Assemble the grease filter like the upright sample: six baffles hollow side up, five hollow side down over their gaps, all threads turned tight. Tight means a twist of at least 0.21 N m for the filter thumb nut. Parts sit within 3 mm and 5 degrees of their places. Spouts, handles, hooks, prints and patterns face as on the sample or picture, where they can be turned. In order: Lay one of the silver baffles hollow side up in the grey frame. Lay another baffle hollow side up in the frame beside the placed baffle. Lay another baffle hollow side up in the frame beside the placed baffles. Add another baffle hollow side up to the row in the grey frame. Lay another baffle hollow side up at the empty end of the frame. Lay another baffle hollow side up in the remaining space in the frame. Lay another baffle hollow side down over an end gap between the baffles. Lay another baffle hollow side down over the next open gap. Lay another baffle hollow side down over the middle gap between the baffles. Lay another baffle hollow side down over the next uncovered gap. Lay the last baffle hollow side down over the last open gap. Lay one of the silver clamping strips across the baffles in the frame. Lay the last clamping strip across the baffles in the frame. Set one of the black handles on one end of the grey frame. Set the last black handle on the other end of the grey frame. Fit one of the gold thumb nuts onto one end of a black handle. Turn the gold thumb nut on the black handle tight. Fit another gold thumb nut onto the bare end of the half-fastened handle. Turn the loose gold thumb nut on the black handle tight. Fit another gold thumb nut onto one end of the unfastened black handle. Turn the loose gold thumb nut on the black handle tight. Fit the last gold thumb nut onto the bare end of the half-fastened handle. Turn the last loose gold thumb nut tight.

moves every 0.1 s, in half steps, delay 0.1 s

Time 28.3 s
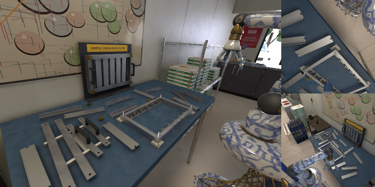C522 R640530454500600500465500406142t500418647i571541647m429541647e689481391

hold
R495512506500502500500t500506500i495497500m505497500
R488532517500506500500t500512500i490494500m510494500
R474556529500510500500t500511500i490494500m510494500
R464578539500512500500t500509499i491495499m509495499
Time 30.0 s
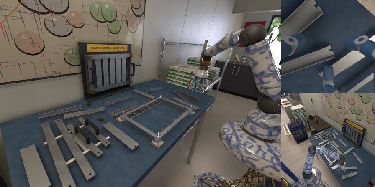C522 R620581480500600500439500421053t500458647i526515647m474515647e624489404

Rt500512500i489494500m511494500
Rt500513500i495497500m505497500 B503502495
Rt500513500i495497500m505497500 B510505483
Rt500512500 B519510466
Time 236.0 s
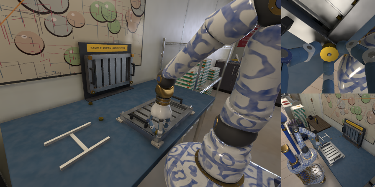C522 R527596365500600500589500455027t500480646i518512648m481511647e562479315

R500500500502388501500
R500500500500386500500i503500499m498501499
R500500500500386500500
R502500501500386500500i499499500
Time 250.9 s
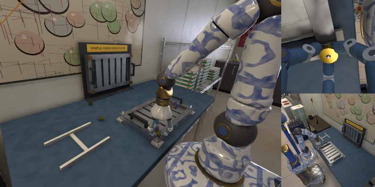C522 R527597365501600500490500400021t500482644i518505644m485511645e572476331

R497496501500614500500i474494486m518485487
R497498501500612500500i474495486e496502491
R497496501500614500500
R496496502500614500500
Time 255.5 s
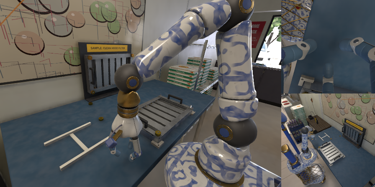C522 R491588323501600500425500566039t500473646i524514647m476514647e550485354

R428502415499412502500
R435518422499420502500
R443538432499428502500
R461552453499450502500e428556495
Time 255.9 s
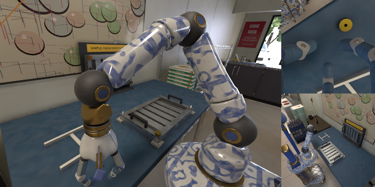C522 R476591306501600500400501509039t500472646i524514647m476514647e528497355

R482556480499478502500
R496540495499494502500
R500518500
hold
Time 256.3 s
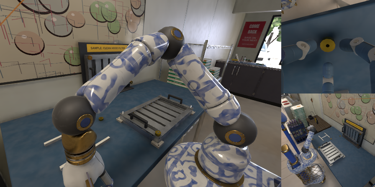C522 R472600301501600500400501491039t500472646i524514647m476514647e521503354

R502498501
hold
hold
R500514504
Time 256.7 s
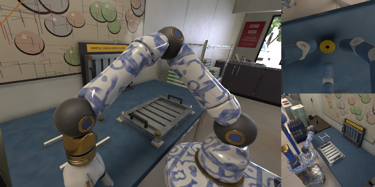C522 R472600301500600500400500492039t500472646i524514647m476514647e522503354

R500528507
R500532507
R501528503t500502501i497499500m503498500
R500516500t500507501i492496500m508496500
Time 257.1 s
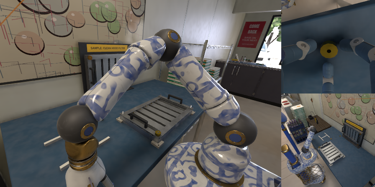C522 R472606302500600500400500492038t500473646i523513647m476514647e520505354

R500508500t500511500i489494500m511494500
Rt500505499i497498499m503498499
Rt500504498i495497497m506497497
Rt500506497i492495495m509495495
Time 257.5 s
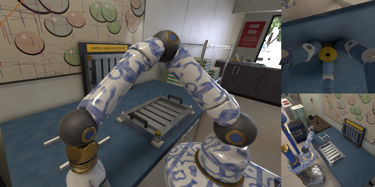C522 R472607302500600500400500492024t500480646i517510646m483510647e519505354

Rt500508497i490494495m511494495
Rt500507497
R500496500m509495496
R500486500
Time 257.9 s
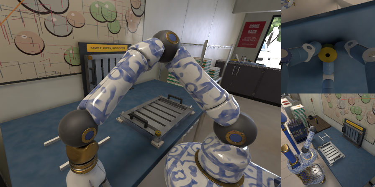C522 R472607302500600500400500492022t500481646i516510646m484510646e519505354

R500476500m508494496
R502470501
R502474501e509492505
R500484500500498500500e504498505
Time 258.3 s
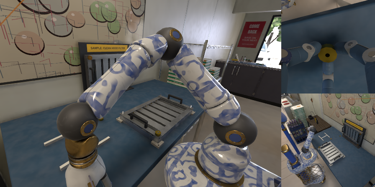C522 R472602302500600500400500492022t500480646i516509646m484509646e521503355

Re501500503
hold
hold
R502472504
R509442512
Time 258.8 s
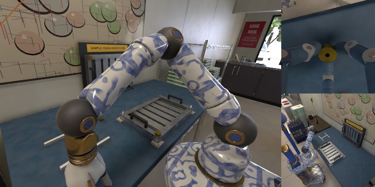C522 R472601303500600500400500491022t500480646i516509646m484509646e523502355

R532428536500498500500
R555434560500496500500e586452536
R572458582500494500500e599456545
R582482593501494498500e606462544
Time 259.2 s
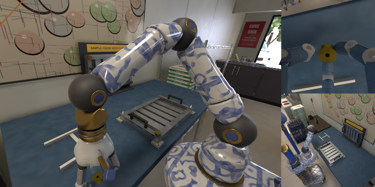C522 R480587312499600500401499489022t500480646i516510646m484509646e540492362

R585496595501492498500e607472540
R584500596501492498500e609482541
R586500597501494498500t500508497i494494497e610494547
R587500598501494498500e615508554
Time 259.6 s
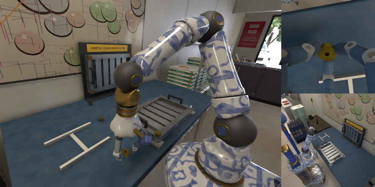C522 R498586332499600500401499484021t500480646i515510645m485509646e564488371

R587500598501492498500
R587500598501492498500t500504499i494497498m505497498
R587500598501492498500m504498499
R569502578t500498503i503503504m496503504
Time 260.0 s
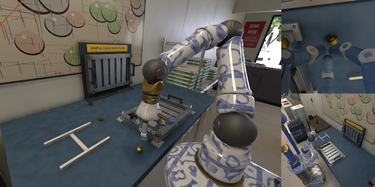C522 R517586352499600500402499478003t500489643i508504642m493503642e590495382

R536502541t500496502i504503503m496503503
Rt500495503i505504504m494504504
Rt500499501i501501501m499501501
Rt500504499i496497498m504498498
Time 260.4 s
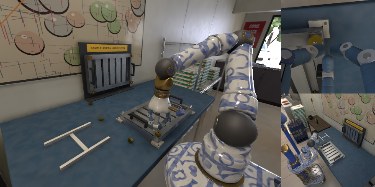C522 R524587360500600500403500477012t500485646i511507646m488506646e596498384

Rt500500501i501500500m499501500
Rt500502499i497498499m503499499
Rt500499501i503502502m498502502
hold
